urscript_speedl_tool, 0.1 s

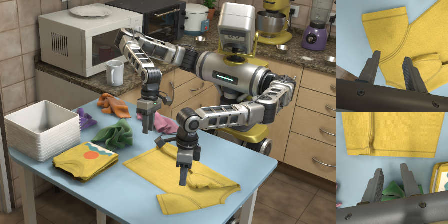R -27 806 1420, -1 99 -17, -46 -15 -88, 30. L 99 809 1125, 0 100 0, 13 0 99, 40. Base. Camera 906, 3 46 89, 100 -6 0

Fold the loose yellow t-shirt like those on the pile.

speedl(in_tool([0.000, 0.000, 0.000, 0.00, 0.00, 0.00]), a=5) # right
rq_move(185) # right
speedl(in_tool([0.000, 0.000, 0.000, 0.00, 0.00, 0.00]), a=5) # left
rq_move(162) # left
set_base([0.043, 0.000, -0.02])
